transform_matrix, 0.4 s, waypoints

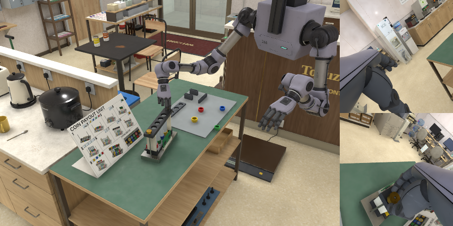R 560 -322 204, 0 0 -100, 53 85 0, 23, tips 15 27 124, 22 66 125, 5 64 126, -11 40 66, -27 38 60. L 471 294 367, 34 -3 -94, -94 -3 -33, 96, tips 15 12 123, 26 -105 124, 5 -106 125, -16 -106 122, -40 -102 103. Base. Camera 1446 896 1116, -50 -68 -53, -79 61 -3
right matrix: -0.851 0.525 -0.004 0.560 0.525 0.851 -0.003 -0.322 0.002 -0.005 -1.000 0.204; gripper: 0.023; thumb: 0.015 0.027 0.124; index: 0.022 0.066 0.125; middle: 0.005 0.064 0.126; ring: -0.011 0.040 0.066; little: -0.027 0.038 0.060
left matrix: 0.013 -0.942 0.336 0.471 -0.999 -0.026 -0.034 0.294 0.041 -0.335 -0.941 0.367; gripper: 0.096; thumb: 0.015 0.012 0.123; index: 0.026 -0.105 0.124; middle: 0.005 -0.106 0.125; ring: -0.016 -0.106 0.122; little: -0.040 -0.102 0.103
base: 0.000 0.000 0.000

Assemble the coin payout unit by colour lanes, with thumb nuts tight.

right matrix: -0.683 0.730 -0.006 0.560 0.730 0.683 -0.002 -0.322 0.003 -0.006 -1.000 0.203; gripper: 0.005; thumb: 0.018 0.052 0.116; index: 0.021 0.053 0.121; middle: 0.005 0.054 0.120; ring: -0.011 0.040 0.061; little: -0.027 0.038 0.056
left matrix: 0.013 -0.942 0.335 0.470 -0.999 -0.026 -0.034 0.293 0.041 -0.335 -0.941 0.367
